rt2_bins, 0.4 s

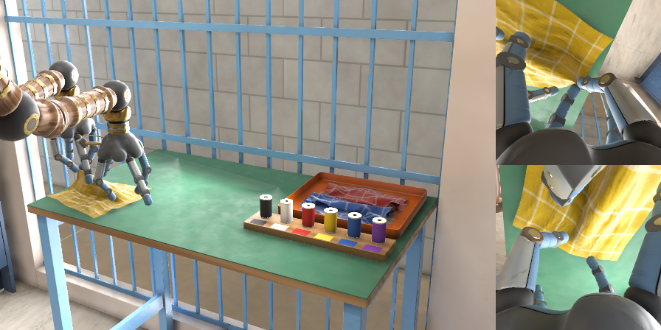R 739 22 11, 0 0 -100, 92 -39 0, 59, tips 0 -39 179, 146 0 158, 0 39 179, -146 0 157. L 747 207 53, 5 0 -100, -86 50 -5, 0, tips 0 10 176, 116 0 177, 0 -8 175, -116 0 177. Base. Camera -390 -1065 618, 81 48 -33, 51 -86 -2

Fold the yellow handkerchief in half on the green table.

0 133 128 128 128 128 126 175 128 127 128 128 128 128 128 129 128 128 128 128 126 128 133 129 125 116 255 128 128 128 128 128 128 128 128 128 128 128 128 128 128 128
